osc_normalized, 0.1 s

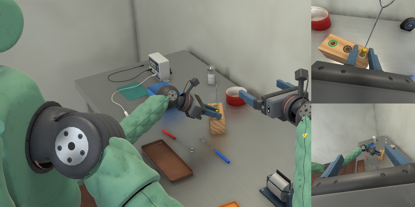R 538 -511 419, 66 74 -7, 74 -67 -4, 110. L 927 -258 79, 47 -72 -50, -84 -55 0, 27. Camera -671 -771 1090, 79 37 -49, 39 -92 -8

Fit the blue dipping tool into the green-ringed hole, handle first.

[0.000, 0.000, 0.000, 0.000, 0.000, 0.000, -1.00, -0.028, 0.035, 0.014, 0.000, 0.000, 0.000, 0.50]
